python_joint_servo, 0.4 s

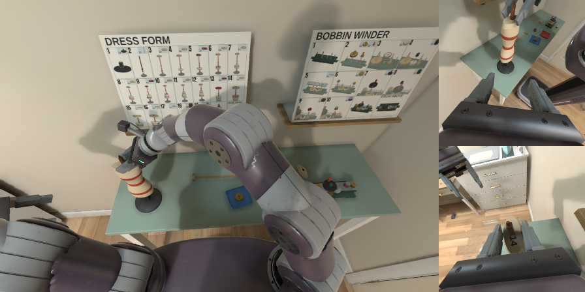R joints -43 28 19 83 -102 -39 -110, 374 295 292, -5 80 -60, 100 5 -1, 41. L joints 80 33 11 91 -148 -89 -151, 232 471 276, 42 -67 -61, -85 -53 0, 71. Torso joints 731. Base. Camera 17 0 801, 63 -3 -77, -4 -100 0
right.servo_j([-0.753, 0.491, 0.337, 1.445, -1.780, -0.677, -1.922])
right.gripper.move(0.041)
left.servo_j([1.393, 0.570, 0.187, 1.593, -2.579, -1.559, -2.642])
left.gripper.move(0.071)
torso.move(0.731)
base.move(0.000, 0.000, 0.000)

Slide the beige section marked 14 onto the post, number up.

right.servo_j([-0.753, 0.492, 0.335, 1.443, -1.785, -0.677, -1.917])
right.gripper.move(0.061)
